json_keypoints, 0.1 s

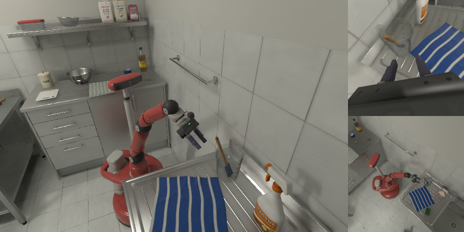R 620 -183 1050, 74 -16 -65, -18 -98 4, 48. Camera 822 -875 1641, -37 77 -52, 91 41 -5
{"arm": {"points": [531.0, -163.3, 1127.7, 626.2, -149.3, 1048.3, 613.8, -216.2, 1050.9]}}

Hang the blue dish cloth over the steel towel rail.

{"arm": {"points": [526.9, -215.2, 1100.2, 607.3, -189.1, 1008.4, 604.6, -257.1, 1012.0]}}
